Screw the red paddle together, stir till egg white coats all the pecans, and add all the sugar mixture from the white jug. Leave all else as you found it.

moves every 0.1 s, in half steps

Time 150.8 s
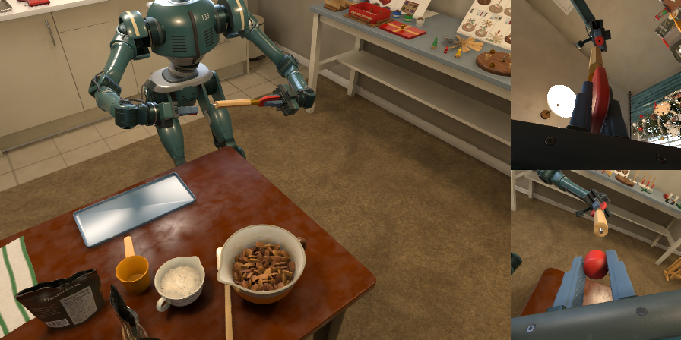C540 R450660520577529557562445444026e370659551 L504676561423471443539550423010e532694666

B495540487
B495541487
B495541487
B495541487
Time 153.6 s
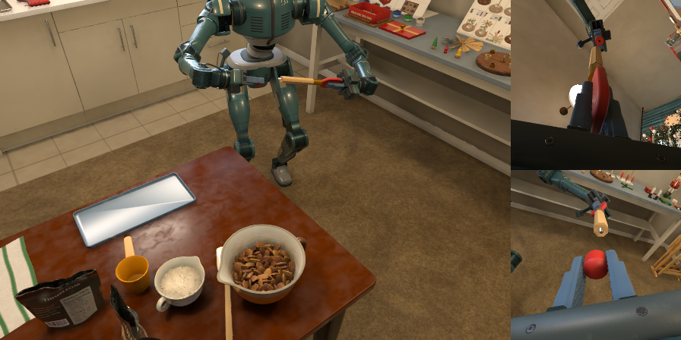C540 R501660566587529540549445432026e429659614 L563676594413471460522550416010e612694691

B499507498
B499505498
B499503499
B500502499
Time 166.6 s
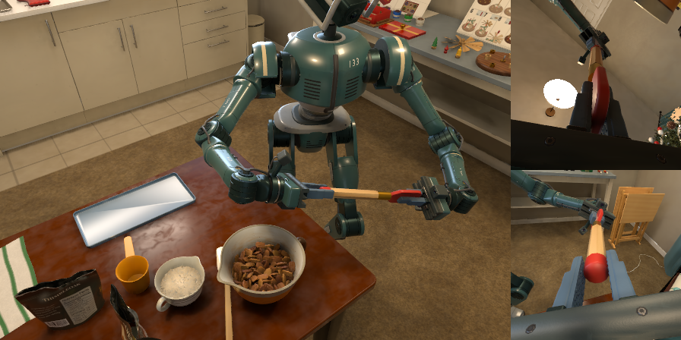C540 R542661427593528523530473409026e466664484 L590676439406472479516522404010e656696524

R500500500596530524500 L500498500401470479500
R500500500604532525500 L500498500396468479500
R500500500605532524500 L500498500396468477500
R500500500605532524500e488476499 L500498500396468477500
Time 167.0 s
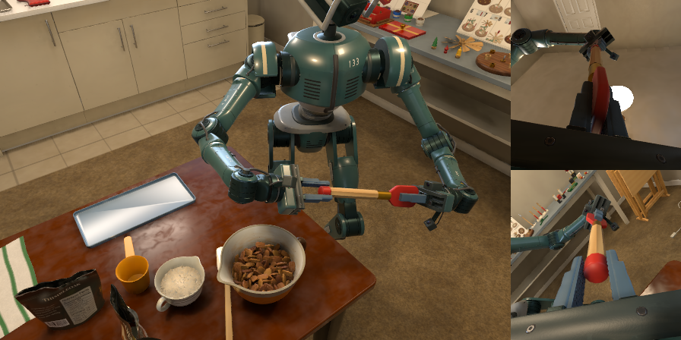C540 R542661427594527522506549413026e464661484 L590676439406472479533446423010e651700525

R500500500604532525500 L500498500394468478500
R498500501604530527500 L500498500394468478500e462522501
R500500500606530526500 L500498500396468477500
R500500500605532524500 L500498500396468477500
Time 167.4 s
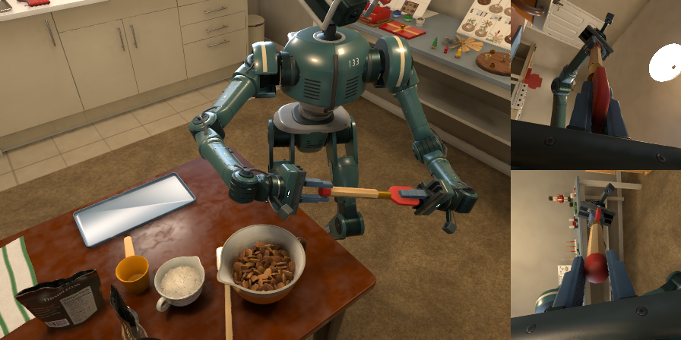C540 R542661427594527522478594475026e462656484 L590676439406472479530405493010e644704525

R500500500604532525500 L500500500396468477500
R500500500604532525500 L500500500396468477500
R500500500604532527500 L500500500396468477500
R500498500606532526500 L500500500395466476500
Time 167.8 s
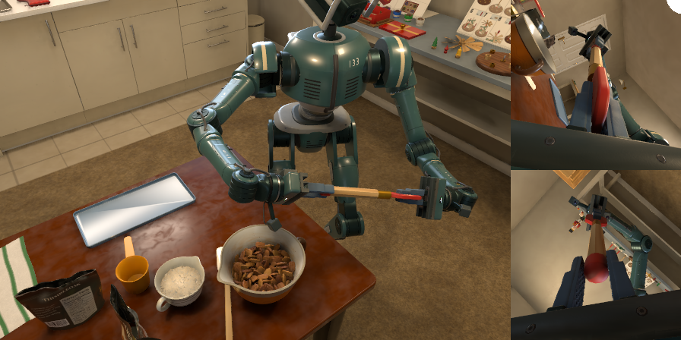C540 R542661427594528522465577553026e461653484 L590676439407471479507427568010e638706524

R499498498604532525500 L498500501395466476500
R499500498604532525500 L500500500396468475500e471508496
R499500498605532524500 L500500500396468475500
R498500501605532524500 L498502501396468475500
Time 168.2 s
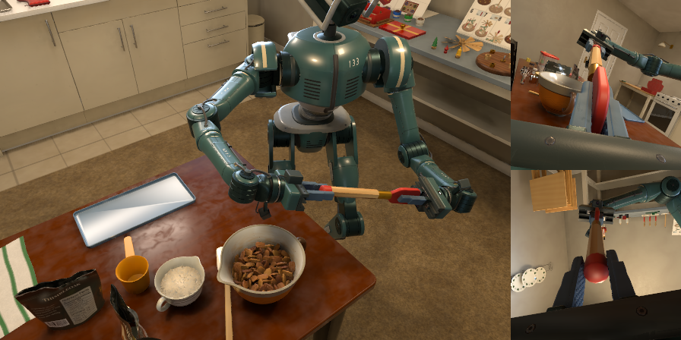C540 R542661427593528522475508596026e461648484 L590676439407471478478497597010e632708524

R498498501604532525500e497470499 L498502501395468476500
R500498500604532525500 L499500503394468474500
R499498498603532523500 L500500500396470475500
R499500498592528520500 L500500500409474478500
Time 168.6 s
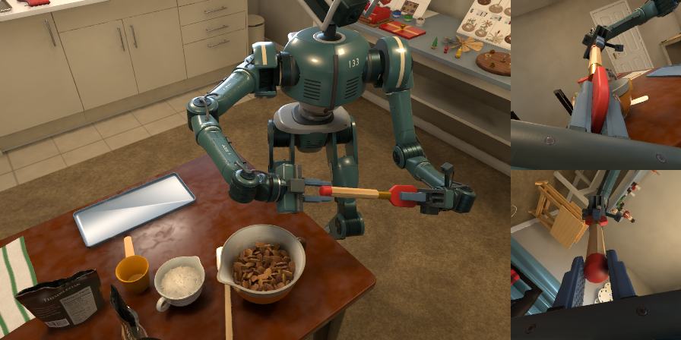C540 R542661427593529522501436577026e461643484 L590676439407471478463568564010e628709523

R499500498573522518500 L499500503427480482500
R500500500543514510500 L499500503457488490500
R500500500 L499500503485498496500
hold
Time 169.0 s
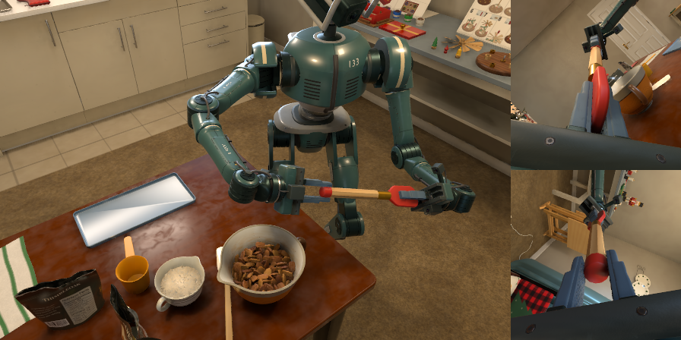C540 R542661427593529523511419557026e461641484 L590676439407471477464584541010e626709523

hold
hold
R499500498500500500510
hold
hold
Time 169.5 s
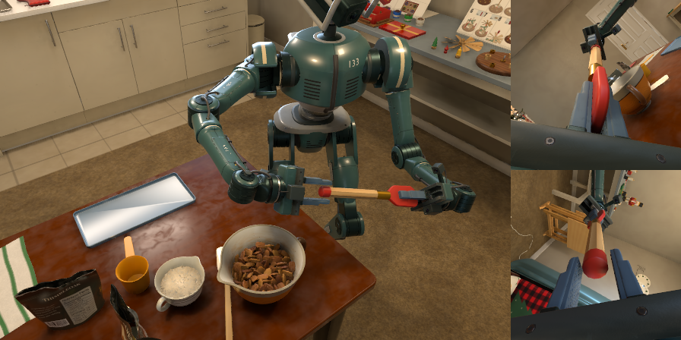C540 R542661427593529523511419557036e461641484 L589676439407472478465584541010e627709523

R501500502
R501500502495500498500 L500498500504502503500
R500500500470492493500 L502498499529508508500e497498499
R500500500442482486500 L500498500558516514500
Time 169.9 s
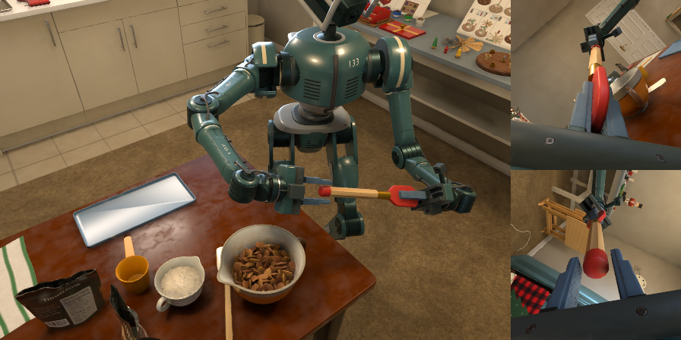C540 R542661427593529522508424565036e461642484 L590676439407472478465579550010e627709523

R500500500418474482500 L500498500583524520500
R501500502403470478500 L500500500595530522500
R501500502396468475500 L502500499604532525500
R500500500395468476500 L500498500605532524500e517498503
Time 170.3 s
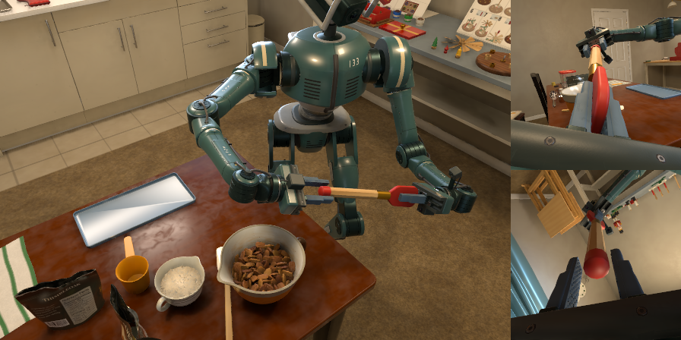C540 R542661427593528522482482597036e461646484 L590676439406472479472523593010e631708524

R500500500395470476500 L500498500605530524500
R501498502395468476500 L502498499604530525500
R500498500395468476500 L502500499604532525500
R500500500395468476500e504514498 L500498500605532524500
